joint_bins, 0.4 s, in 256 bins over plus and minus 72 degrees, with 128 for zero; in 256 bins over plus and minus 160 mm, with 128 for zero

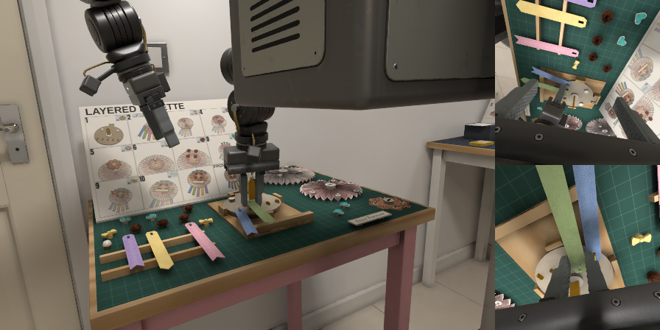R joints 94 -11 -122 100 -60 -8 -151, 429 23 49, 13 -2 -99, 17 99 1, 22. L joints 106 43 -109 122 -59 8 82, 456 192 204, 1 -31 -95, 100 3 1, 110. Torso joints 764. Base. Camera -167 301 279, 89 -41 -22, -43 -90 -5

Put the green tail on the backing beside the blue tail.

128 128 127 127 129 127 122 44 128 128 128 128 128 128 128 255 128 128 128 128
